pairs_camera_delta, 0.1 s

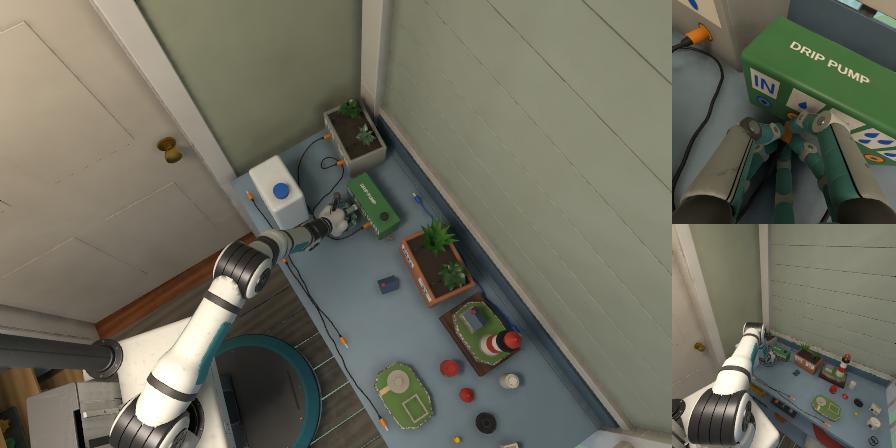R 45 -44 1540, 53 -33 78, 31 93 19, 8, tips 0 -12 145, 21 -6 145, 6 10 146, -7 9 145, -11 -3 145. Base. Camera 1474, -4 -32 -95

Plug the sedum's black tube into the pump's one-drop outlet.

position x=+2 y=-3 z=+0 rotation rx=-0.1 ry=+6.0 rz=-1.0 grip=-1 thumb thumb_x=-1 thumb_y=+20 thumb_z=-14 index index_x=-17 index_y=+5 index_z=-9 middle middle_x=-18 middle_y=-24 middle_z=-22 ring ring_x=+13 ring_y=-17 ring_z=-14 little little_x=+20 little_y=+7 little_z=-14 | base forward=+0 left=+0 turn_left=+0.0
